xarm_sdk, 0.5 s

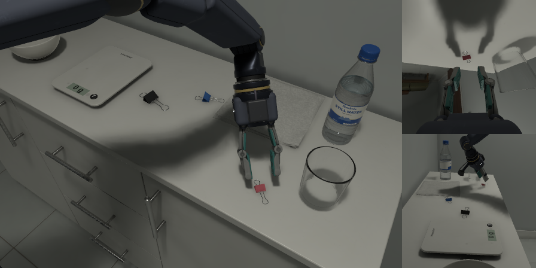R 613 -47 851, 1 -61 -79, 98 -13 11, 37. Camera 435 -396 1329, 13 68 -72, 98 -20 -1
arm.set_servo_cartesian([613.2, -46.5, 850.7, 171.8, 36.9, 77.5])
arm.set_gripper_position(331)

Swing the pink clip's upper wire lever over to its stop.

arm.set_servo_cartesian([612.7, -44.4, 843.6, 180.2, 44.8, 91.5])
